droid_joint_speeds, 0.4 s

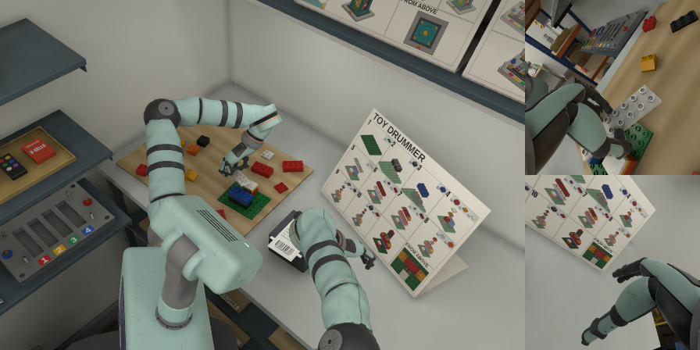R joints 144 32 -95 101 -114 89 -107, 461 86 186, 0 0 -100, 100 0 0, 81, tips 13 -10 103, 18 89 104, 3 90 105. L joints 54 118 -59 100 -106 135 -32, 289 529 71, 0 0 -100, 94 35 0, 17, tips 14 -19 91, 15 -58 91, 6 -37 53. Torso joints 160. Base. Camera 134 -476 1140, 16 67 -73, 98 -22 1

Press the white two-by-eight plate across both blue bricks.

[0.00, 0.00, 0.00, 0.00, 0.00, 0.00, 0.00, 0.00, 0.000, 0.000, 0.000, 0.000, 0.000, 0.000, 0.000, 0.000, 0.000, 0.18, 0.08, -0.08, 0.24, 0.68, -0.36, 1.03, 0.98, 0.000, 0.000, 0.000, 0.000, 0.000, 0.000, 0.000, 0.000, 0.000, 0.000, 0.000, 0.000, 0.000]
